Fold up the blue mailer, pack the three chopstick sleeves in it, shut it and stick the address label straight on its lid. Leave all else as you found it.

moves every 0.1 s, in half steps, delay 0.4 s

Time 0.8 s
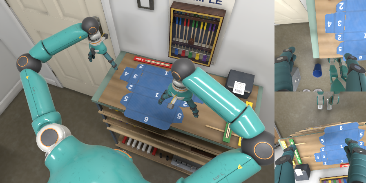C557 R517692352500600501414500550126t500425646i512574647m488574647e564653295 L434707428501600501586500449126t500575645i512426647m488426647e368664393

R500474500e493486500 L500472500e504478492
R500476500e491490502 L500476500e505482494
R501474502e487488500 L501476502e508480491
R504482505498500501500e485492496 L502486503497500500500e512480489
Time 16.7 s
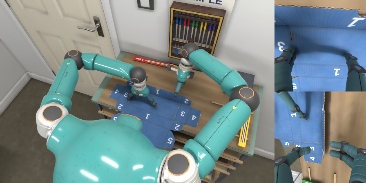C557 R524731395482596480537525589045t500468630i512531631m488530630e570668341 L479750392500600500591500458126t500576645i512425647m488426646e407683412

Rt500485513i500518513m500519514 Li500505502
Rt500472516i500533515m500533515
Rt500465510i500536509m500536509 Lt500497502
Rt500473503i500524503m500524503
Rt500484499i500511500m500512500 Lm500503502
Rm500503500
Ri500501500
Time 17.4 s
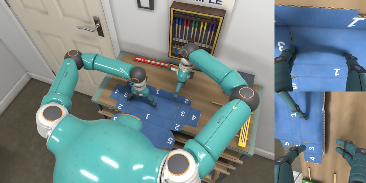C557 R524731395482596480537525589092t500447645i512556646m488556646e570668341 L479750392500600500591500458126t500576645i512426646m488426646e407683412

R501500494501500502500t500505500i500495500m500496500 L497518500
R502500456510502510500t500513500i500488500m500488500e545494447 L496506498
R502500416519504523500i500488500m500489500e579494394 L497492500498500501500m500503501
R503498393525506527500t500510499i500490499m500489499 L503482508494500505500i500504502
R499498388525506527500t500503502i500497501m500497501 L512480519486500508500t500498500i500500501m500500499
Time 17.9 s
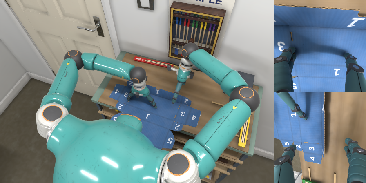C557 R524731395482596480537525589126t500425645i512574647m488574647e570668341 L479750392500600500591500458126t500575646i512426646m488426647e407683412

R497500388523506528500t500496500i500498500m500499500 L515494531480500513500t500501499i500497499m500498499
R498500390523506528500t500499500i500499500m500499500 L519506538476500515500i500496499m500497499
R499500391523506528500t500501498 L518514531478500511500t500502499
R499502391524504529500t500503500m500500499 L511518522486500508500i500498499
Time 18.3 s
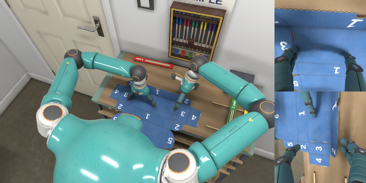C557 R524731383471595490537520591108t500437646i512562647m488562647e584667322 L479749393499600499591500458126t500574647i512430648m488428648e407681412

R498510397523504531500t500514501i500490501m500491501 L504524512494500505500
R496520408520504530500t500502500i500500499m500499500 L502526503
R496532428519504528500t500507500i500495500m500495500 L500524500
R499542448517502527500t500495499i500505499m500504499 L498522501500498503500i500501500
